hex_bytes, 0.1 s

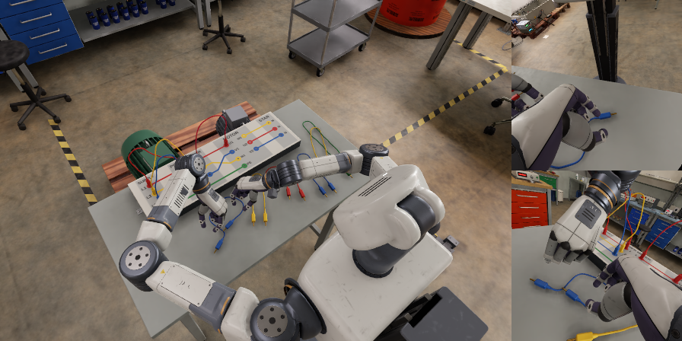R -33 955 545, -30 91 -30, -90 -17 40, 13, tips 15 27 124, 15 66 125, 6 43 74, -10 41 66, -22 40 59. L -130 950 459, -23 91 -36, -95 -13 28, 13, tips 14 -27 124, 15 -66 125, 6 -44 74, -10 -40 66, -22 -39 59. Base. Camera 1043, 2 81 59, 100 -2 0

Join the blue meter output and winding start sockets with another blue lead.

80980486780C8A48B0DDB80080080080080080080080080080080080080080080080D7F98548098AF897DDB800800800800800800800800800800800800800800800800800800
